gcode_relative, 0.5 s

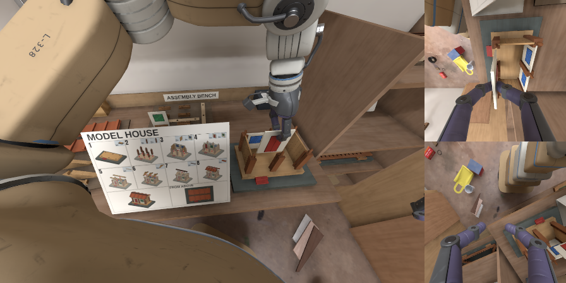R 293 -296 287, -1 0 -100, 1 100 0, 34, tips 0 -25 146, 0 25 147. L 414 -23 257, 7 -24 -97, 87 50 -6, 0, tips 0 7 145, 0 -7 146. Base. Head 25 50. Camera 89 30 551, 58 27 -77, 42 -91 0

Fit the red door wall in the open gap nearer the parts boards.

T1 G91 G1 X0.0 Y0.0 Z0.0 A0.0 B0.0 C0.0 S34.3
T2 G91 G1 X0.7 Y-0.8 Z-14.3 A-0.2 B-0.6 C-0.5 S0.2
